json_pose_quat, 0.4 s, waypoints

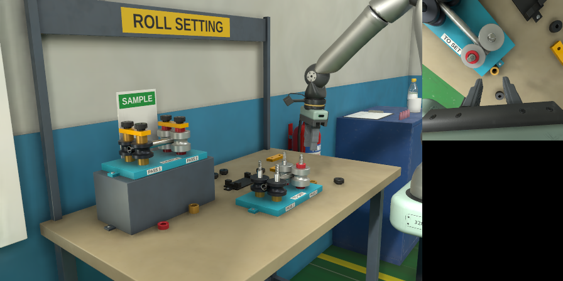R 36 -380 1000, 1 -7 -100, -62 -78 5, 38. Base. Camera 1135 193 1272, -72 -66 -20, -67 74 -3
{"arm": {"position": [0.036, -0.380, 1.000], "rotation": [0.034, 0.943, -0.331, 0.015], "gripper": 0.038}, "base": [0.000, 0.000, 0.000]}

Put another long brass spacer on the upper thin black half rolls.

{"arm": {"position": [0.022, -0.379, 0.950], "rotation": [0.013, 0.994, -0.104, 0.002], "gripper": 0.041}}
